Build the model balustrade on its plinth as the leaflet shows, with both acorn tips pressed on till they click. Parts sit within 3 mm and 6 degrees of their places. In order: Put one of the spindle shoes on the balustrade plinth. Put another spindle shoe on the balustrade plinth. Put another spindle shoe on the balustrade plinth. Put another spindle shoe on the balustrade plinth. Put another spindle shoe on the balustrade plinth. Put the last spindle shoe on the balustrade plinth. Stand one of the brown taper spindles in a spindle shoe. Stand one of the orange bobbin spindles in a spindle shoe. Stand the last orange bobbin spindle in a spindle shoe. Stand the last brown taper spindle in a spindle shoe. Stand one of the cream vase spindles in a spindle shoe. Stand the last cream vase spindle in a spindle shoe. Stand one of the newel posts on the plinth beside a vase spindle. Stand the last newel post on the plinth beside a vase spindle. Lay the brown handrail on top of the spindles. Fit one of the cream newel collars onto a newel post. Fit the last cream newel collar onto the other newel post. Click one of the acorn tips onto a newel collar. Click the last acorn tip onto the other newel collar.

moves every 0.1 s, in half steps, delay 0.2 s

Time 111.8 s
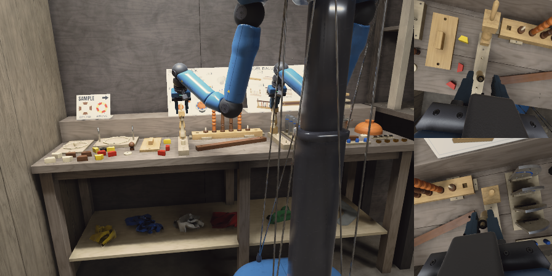C516 R591572651496591541600500509019e633551566 L466570615497591540600500509039e524552548

R421502565
R424506563
R434508559501502502500
R449508547
R467506533
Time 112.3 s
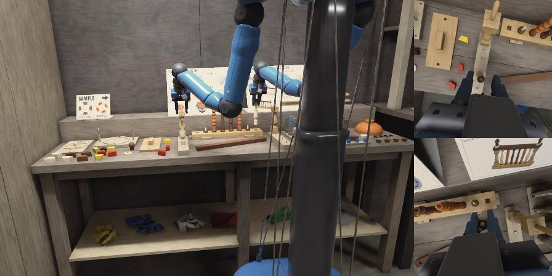C516 R569572669497591540600500509019e617540584 L466570616497591540600499509039e524552548

R485504517
R496500505
hold
hold
hold
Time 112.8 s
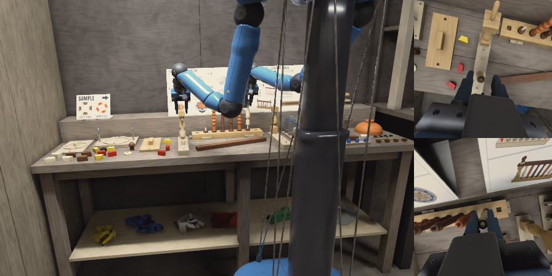C516 R561573677497591541600500508019e611534590 L466570616497591540600499509039e524552548

R500506500502498499500
R500510500
R502510499502498499500
R502508499
R500508500
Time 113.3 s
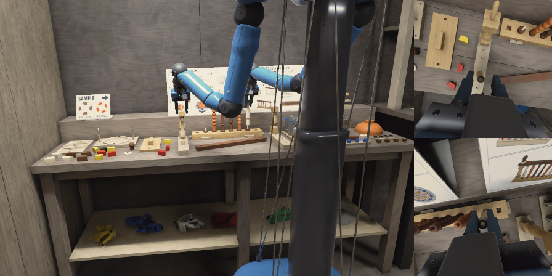C516 R561574676496591541600500509019e611534590 L466570616497591540600499509039e524552548

R500510500
R500510500
R500510500
R500510500
R502510499
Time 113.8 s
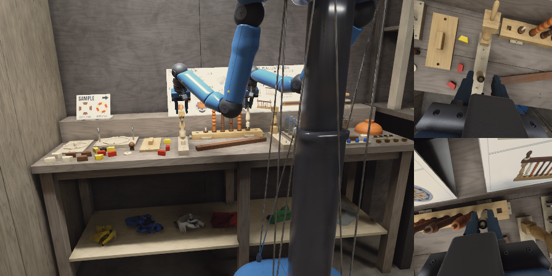C516 R561577676496591542600500510019e612534589 L466570615497591540600499509039e524552548

R502508499
R502508499
hold
hold
R500502500500500500513
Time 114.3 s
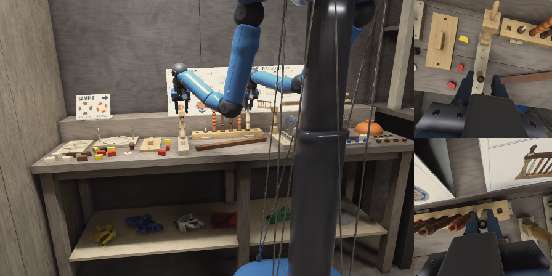C516 R561580676496591542600500510020e612535589 L466570615497591540600499509039e524552548

R500500500
hold
hold
hold
hold
hold
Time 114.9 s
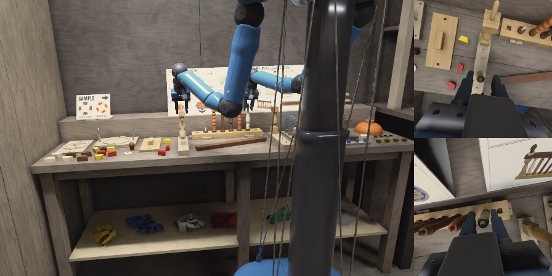C516 R561580676496591542600500510032e612535589 L466570615497591540600499509039e524552548

hold
R500484500 L498518501
R502468499 L498536501
R504452495497500499500 L500546500
R509442492494500499500 L499546498501500502500
R528442492490500499500 L499540498
R551450491488502500500 L501530497501500502462
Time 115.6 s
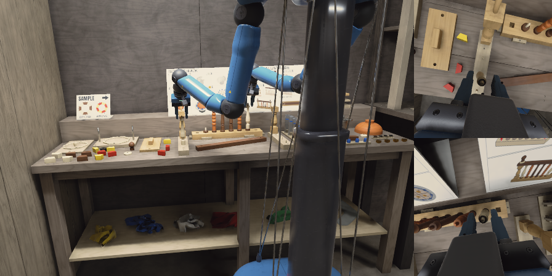C516 R561572676496591541600500510032e612534589 L465578616497591540600499509039e525553546

R575466487487502499500 L502516499
R590482485486500497500 L501506502
R596494479486500497500
R594506468486500500500 L502500499
R583514456487502499500
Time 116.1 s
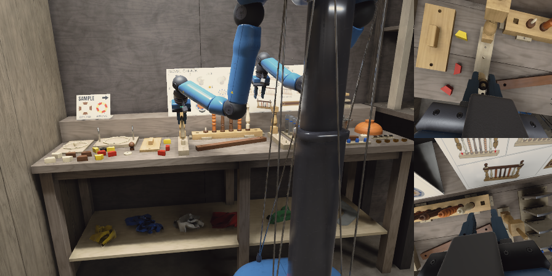C516 R579562672497595531600500509032e618536591 L465584616496591541600500509020e528553544

R569516451489502498521
R548514457490500499500
R529512467
R514508481496500498500
hold
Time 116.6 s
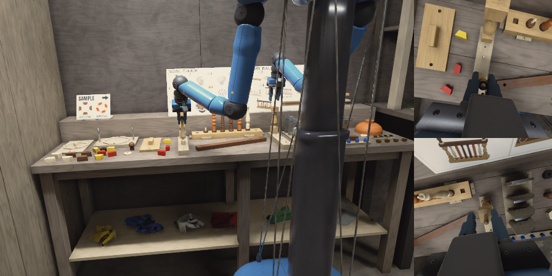C516 R597565662497598522600501509041e628543585 L465584616496591541600500509020e528553544

hold
hold
hold
L500484500
L501466502
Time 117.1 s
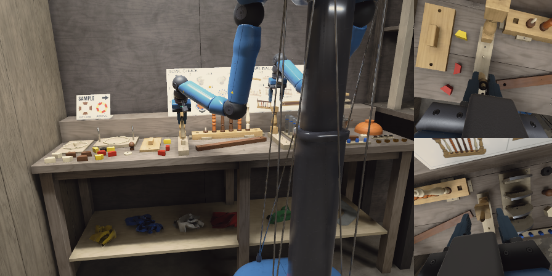C516 R598565660498598520600500509053e629544583 L465584616496591541600500509020e528553544

L505456508
L511454521
L524458549
L538466573
L546476587
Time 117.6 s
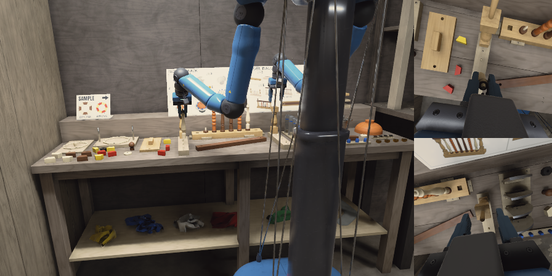C516 R598565660498598520600500509053e629544583 L467574619496591541600501509020e526553547

L549486592
L551494594
L551500594
L551504591
L551508591
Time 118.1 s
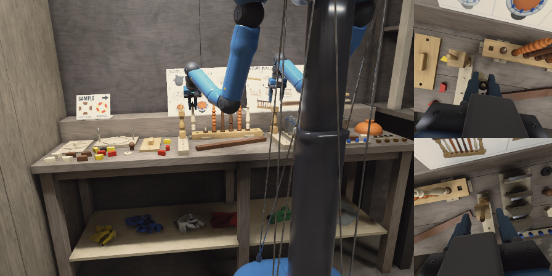C516 R598565660498598520600500509053e629544583 L480570644496591541600500509020e523550558

L551510586
L548510578
L536508560
L526504540
L512502519
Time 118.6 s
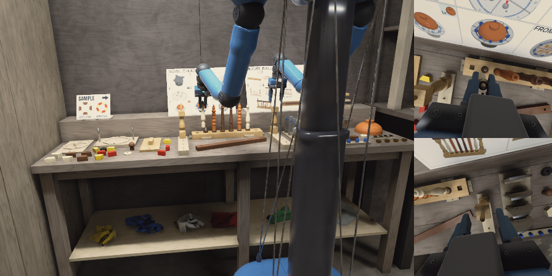C516 R598565660498598520600500509053e629544583 L494572667496591541600500509020e524545572

L502500503
hold
hold
hold
L500504500
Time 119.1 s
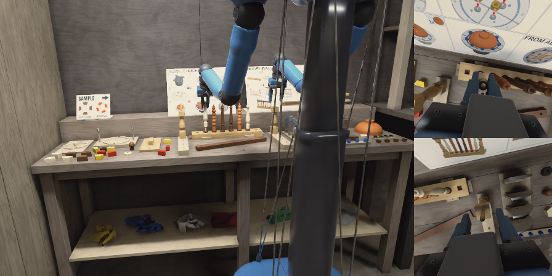C516 R598565660498598520600500509053e629544583 L496573671496591541600500509020e525544575

L499508498
L501510497
L501510497
L500510500
L500510500
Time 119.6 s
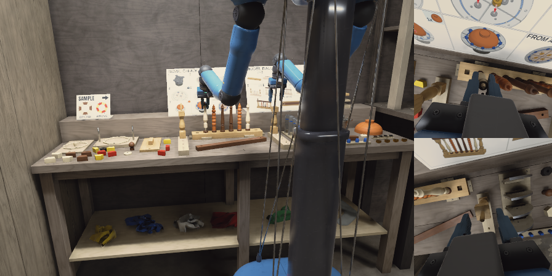C516 R598565660498598520600500509053e629544583 L496575671496591541600500509020e525544575

L500508500
L502508499
L499510498
L499510498
L500508500
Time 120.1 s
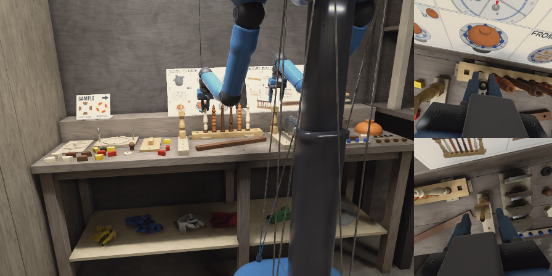C516 R598565660498598520600500509053e629544583 L496578671496591541600500509020e525545574

L502508499
hold
hold
L500500500500500500513
hold
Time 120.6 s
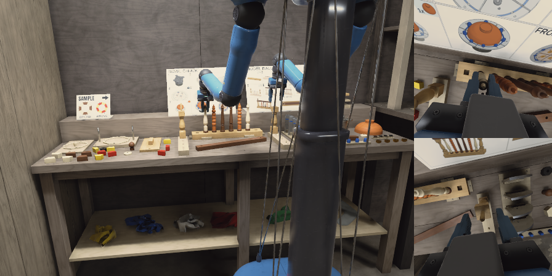C516 R599565660498598520600500509053e629544583 L496579671496591541600501509020e525545574

hold
hold
hold
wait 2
R500514500 L500482500
R497532499 L500466500
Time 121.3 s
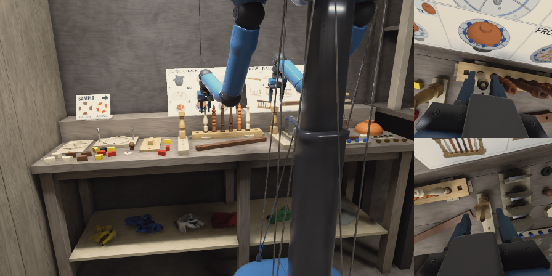C516 R598565660498598520600500509053e629544583 L496579671496591541600500509033e525545574

R497540499 L496450498496500500500
R497540499 L491440494492500498500
R500534500501500502500 L476438489487500499500
R500526500503500501460 L458444482484502498500
R500514500502500499460 L436462475484502498500
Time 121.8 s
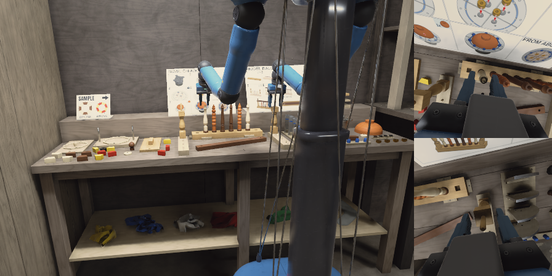C516 R598574660498598520600500509053e630545581 L494567670496593538600500509033e524543577

R499506498500500500460 L420484468482500497500
R499502498500500500460 L412502459480500499500
R500500500500500500490 L415514453480500499500
R500500500500500500490 L428518444482500497500
R500500500500500500490 L444514439483500499521
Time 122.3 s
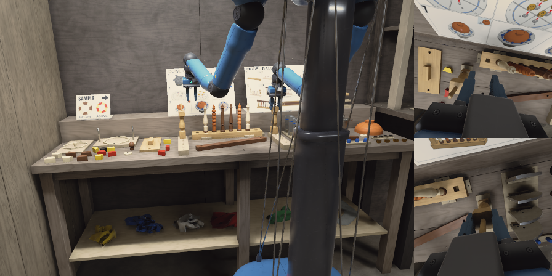C516 R598577660499598521600500509035e631546579 L475562661498598522600500508033e513536584

L461510447488500500500
L478508462493500500500
L491504479
hold
L500500500
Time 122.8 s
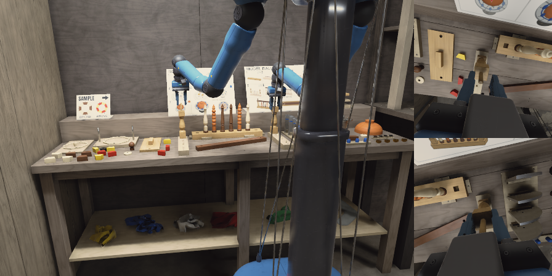C516 R598577660499598521600499509035e630546579 L463565648500599511600499508039e507535581

hold
hold
hold
R500484500
R500466500
R493454507498500504500
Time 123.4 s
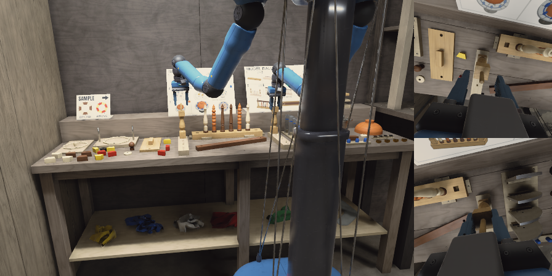C516 R598577660499598521600500509035e630546579 L463565648499599510600500508054e507535581

R483452518496500505500
R462462541493500507500
R442476561489500509500
R432496572488500510500
R434512571488500510500
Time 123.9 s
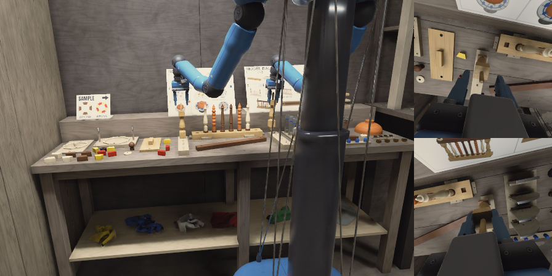C516 R594567665495598518600503509035e627541588 L463565648499599511600500508054e507535581

R449514554491500508500
R466508536497500507500
R484504515
hold
R501498497500500500500
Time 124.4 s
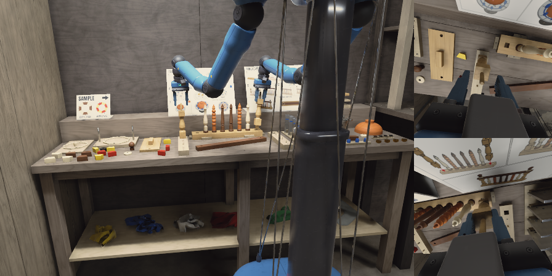C516 R579569681488599508599512508035e619525605 L463566648499599510600500508054e507535581

R500498500
hold
hold
R500502500
R499506498503500501500
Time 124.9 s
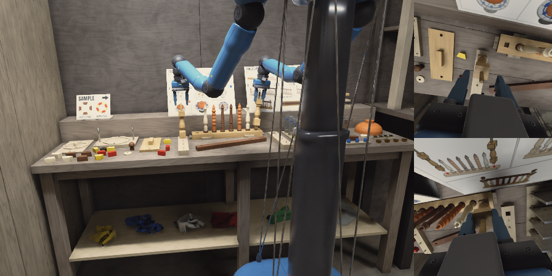C516 R578569681487599508599512508035e618525605 L463565648499599510600500508054e507535581

R501508497
R501508497
R504506502
R506502506
R506504506501500497500
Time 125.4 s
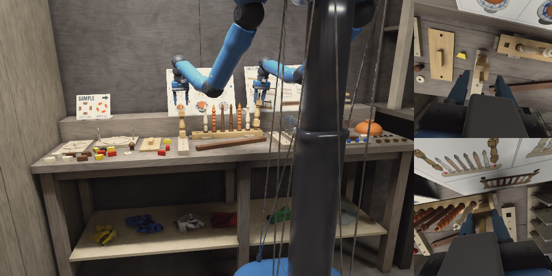C516 R578571681487599509599512508035e619526605 L463565648499599510600500508054e507535581

R501502502505500497500
R496502498507500496500
R495502496508500495500
R496502493507500496500
R496504493507502496500
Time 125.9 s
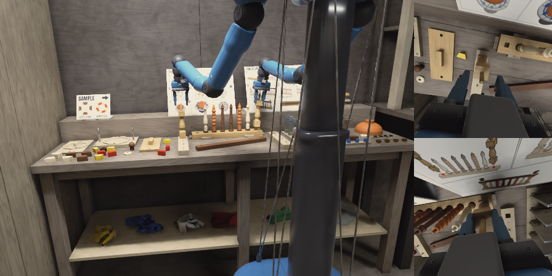C516 R578572682489599510599511508035e618526604 L463565648499599510600500508054e507535581

R494504494507500496500
R494502494505500497500
R496502493505500497500
R496504493505500497500
R494504494505500497500
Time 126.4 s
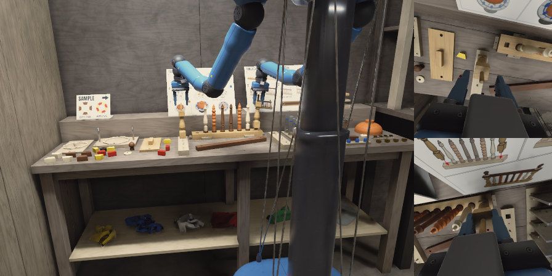C516 R577572680492599515599506508035e617528601 L463565648499599510600500508054e507535581

R494504494505500497500
R493504493505500497500
R496504493503500498500
R494504494503500498500
R494506494503500498500
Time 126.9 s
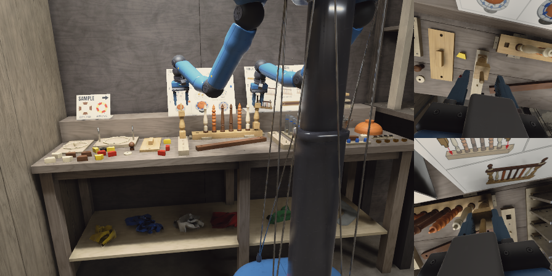C516 R575574678496598519600503508035e616530598 L463565648499599510600500508054e507535581

R496506493503500498500
R497506495
R498506497
hold
hold
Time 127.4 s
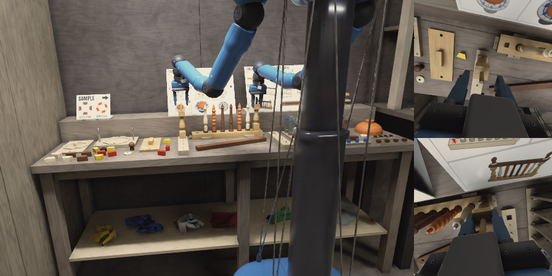C516 R574576677498598522600500508035e615531596 L463565648499599510600500508054e507535581

hold
R500502500498500501512
hold
R499500498
hold
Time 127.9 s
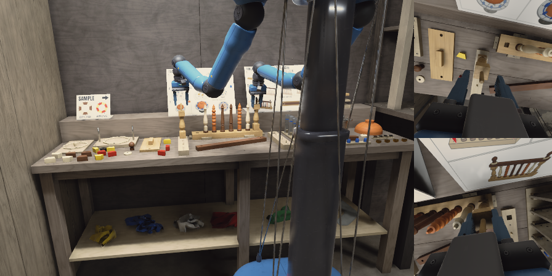C516 R574576677499598522600499508035e615531596 L463565648499599510600500508054e507535581

hold
hold
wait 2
R502484499 L499516498
R502466499 L499532498
R502448499 L499540498
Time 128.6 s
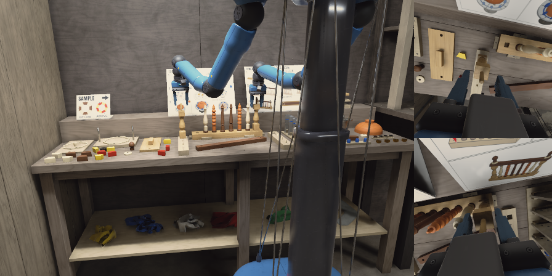C516 R574576677498598522600500508047e615531596 L463565648499599510600500508054e507535581

R506438494 L497538499
R520438487 L499532498501498502500
R539446480 L502526499501498502460
R563466476497500499500 L502516499500500500460
R582488476 L502506499500500500460
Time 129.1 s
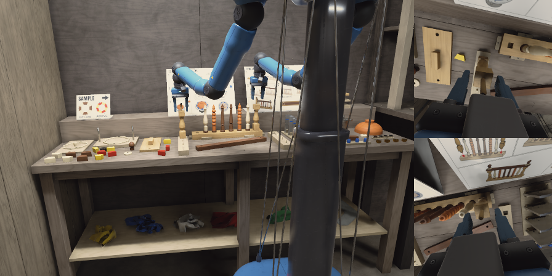C516 R576562675498598522600500508047e616531597 L462575648499599510600500509054e508537579

R592508481
R596520486
R596530491 L500498500500500500460
R594534492497500499500 L498498501500500500490
R592536491496500498500 L498498501500500500490
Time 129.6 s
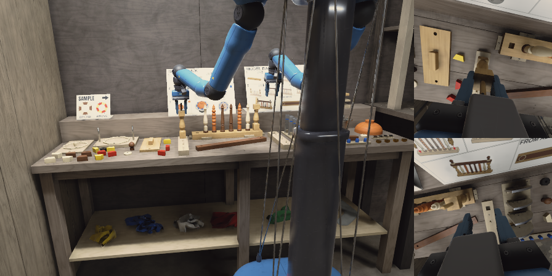C516 R597560670498598521600500508047e627538592 L463577648499599511600500509036e508538578

R593538493 L500498500500500500490
R593540493497500499500
R592538491
R587536491
R580532491499500498500
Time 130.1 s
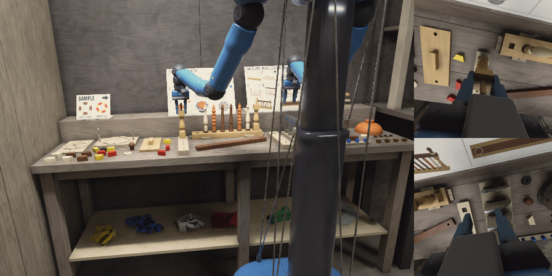C516 R623570668498598518600500509047e639544585 L462577648499599510600500509035e508537578

R561524492
R541514493
R521506496
hold
hold
